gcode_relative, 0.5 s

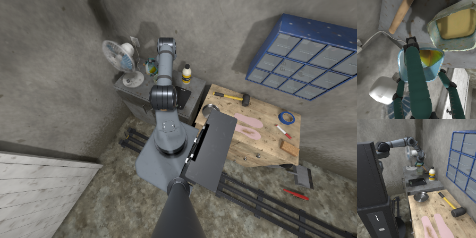R 554 -542 133, 70 0 -71, -71 -1 -70, 105. Camera -34 114 914, 18 -37 -91, -90 -43 0

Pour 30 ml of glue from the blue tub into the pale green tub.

G91 G1 X-2.5 Y-0.6 Z3.0 A-0.1 B-6.2 C-0.1 S96.3
